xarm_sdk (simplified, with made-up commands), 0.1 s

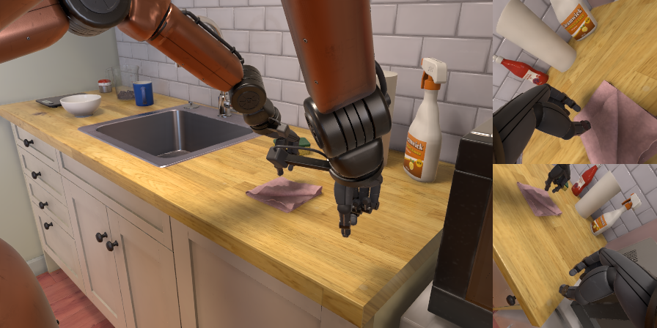R 578 -94 92, 1 1 -100, 91 41 1, 11, tips 13 22 104, 12 56 105, 5 37 63, -8 34 55. L 698 192 54, 0 0 -100, -98 -18 0, 11, tips 13 -22 105, 13 -56 105, 5 -37 63, -9 -34 56. Camera 179 -418 385, 52 77 -37, 82 -57 -2
right.set_servo_cartesian([577.7, -94.0, 91.9, 179.4, -0.4, 114.5])
right.set_gripper_position(120)
right.move_thumb(12.8, 22.4, 104.2)
right.move_index(12.4, 56.0, 105.3)
right.move_middle(5.4, 36.7, 62.7)
right.move_ring(-8.4, 33.9, 55.2)
left.set_servo_cartesian([698.4, 192.2, 53.6, 179.8, 0.2, -79.8])
left.set_gripper_position(119)
left.move_thumb(12.8, -22.5, 104.8)
left.move_index(12.8, -56.0, 105.2)
left.move_middle(5.4, -36.7, 62.7)
left.move_ring(-8.7, -34.0, 55.9)

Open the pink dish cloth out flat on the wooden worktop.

right.set_servo_cartesian([578.0, -93.7, 91.8, 179.4, -0.4, 114.5])
right.set_gripper_position(118)
right.move_thumb(13.0, 22.2, 104.3)
right.move_index(12.2, 56.0, 105.3)
right.move_middle(5.3, 36.7, 62.9)
right.move_ring(-8.5, 33.9, 55.1)
left.set_servo_cartesian([699.7, 192.3, 31.0, 179.2, 0.2, -79.8])
left.set_gripper_position(120)
left.move_thumb(12.8, -22.3, 104.8)
left.move_index(13.1, -56.4, 105.5)
left.move_middle(5.4, -36.7, 62.9)
left.move_ring(-8.7, -34.0, 56.0)
